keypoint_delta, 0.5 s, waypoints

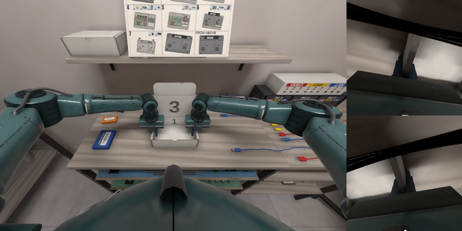R 112 498 367, 0 100 1, 100 0 0, 9. L -98 498 362, 0 100 0, 100 0 0, 9. Base. Head 0 45. Camera 1315, 0 71 71, 100 0 0

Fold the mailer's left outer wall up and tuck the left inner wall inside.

R500501506486500500514500500 L501502507514500498486500498 E500500
